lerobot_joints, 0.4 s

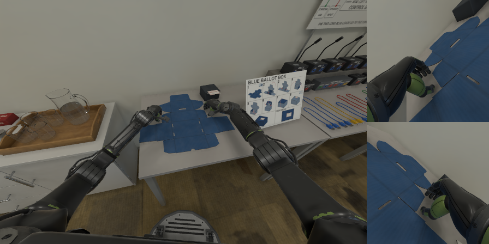R joints 58 12 -43 39 63 -31 -27, 739 -120 23, 32 16 -93, 83 44 36, 34, tips 15 23 124, 21 72 125, 4 72 126, -12 72 122, -27 74 110. L joints 39 25 -39 79 10 -49 36, 664 196 23, 35 0 -94, -94 3 -35, 33, tips 15 -23 124, 21 -72 125, 4 -72 125, -12 -72 122, -27 -75 109. Torso joints 362. Base. Head 3 46. Camera 102 5 572, 69 4 -72, 6 -100 0
{"right_j1.pos": 57.6, "right_j2.pos": 12.1, "right_j3.pos": -43.0, "right_j4.pos": 38.7, "right_j5.pos": 63.4, "right_j6.pos": -30.6, "right_j7.pos": -26.6, "right_grip.pos": 36, "right_thumb_x.pos": 15.1, "right_thumb_y.pos": 22.9, "right_thumb_z.pos": 124.1, "right_index_x.pos": 20.8, "right_index_y.pos": 72.3, "right_index_z.pos": 125.1, "right_middle_x.pos": 3.7, "right_middle_y.pos": 72.0, "right_middle_z.pos": 125.6, "right_ring_x.pos": -12.4, "right_ring_y.pos": 72.3, "right_ring_z.pos": 122.0, "right_little_x.pos": -27.4, "right_little_y.pos": 74.5, "right_little_z.pos": 109.5, "left_j1.pos": 39.0, "left_j2.pos": 25.2, "left_j3.pos": -38.7, "left_j4.pos": 79.3, "left_j5.pos": 10.0, "left_j6.pos": -48.9, "left_j7.pos": 36.4, "left_grip.pos": 35, "left_thumb_x.pos": 14.6, "left_thumb_y.pos": -23.3, "left_thumb_z.pos": 124.3, "left_index_x.pos": 20.9, "left_index_y.pos": -71.5, "left_index_z.pos": 125.4, "left_middle_x.pos": 4.1, "left_middle_y.pos": -72.0, "left_middle_z.pos": 124.9, "left_ring_x.pos": -12.4, "left_ring_y.pos": -72.0, "left_ring_z.pos": 121.7, "left_little_x.pos": -27.3, "left_little_y.pos": -74.7, "left_little_z.pos": 109.5, "t1.pos": 362.4, "forward.pos": 0.0, "left.pos": 0.0, "turn_left.pos": 0.0, "pan.pos": 3.5, "tilt.pos": 46.1}

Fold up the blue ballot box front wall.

{"right_j1.pos": 50.7, "right_j2.pos": 18.7, "right_j3.pos": -43.9, "right_j4.pos": 56.1, "right_j5.pos": 49.9, "right_j6.pos": -32.9, "right_j7.pos": -8.2, "right_grip.pos": 38, "right_thumb_x.pos": 15.1, "right_thumb_y.pos": 21.2, "right_thumb_z.pos": 124.3, "right_index_x.pos": 20.7, "right_index_y.pos": 72.5, "right_index_z.pos": 125.4, "right_middle_x.pos": 3.7, "right_middle_y.pos": 71.6, "right_middle_z.pos": 125.4, "right_ring_x.pos": -12.4, "right_ring_y.pos": 72.2, "right_ring_z.pos": 122.0, "right_little_x.pos": -27.3, "right_little_y.pos": 75.2, "right_little_z.pos": 109.5, "left_j1.pos": 36.2, "left_j2.pos": 27.0, "left_j3.pos": -38.8, "left_j4.pos": 84.4, "left_j5.pos": 10.4, "left_j6.pos": -49.5, "left_j7.pos": 36.4, "left_grip.pos": 42, "left_thumb_x.pos": 16.6, "left_thumb_y.pos": -16.3, "left_thumb_z.pos": 125.3, "left_index_x.pos": 20.9, "left_index_y.pos": -71.5, "left_index_z.pos": 125.4, "left_middle_x.pos": 4.1, "left_middle_y.pos": -71.3, "left_middle_z.pos": 125.4, "left_ring_x.pos": -12.5, "left_ring_y.pos": -72.0, "left_ring_z.pos": 121.7, "left_little_x.pos": -27.2, "left_little_y.pos": -74.6, "left_little_z.pos": 109.5, "t1.pos": 362.3, "forward.pos": 0.1, "left.pos": -0.2, "turn_left.pos": 0.0, "pan.pos": 3.5, "tilt.pos": 46.1}
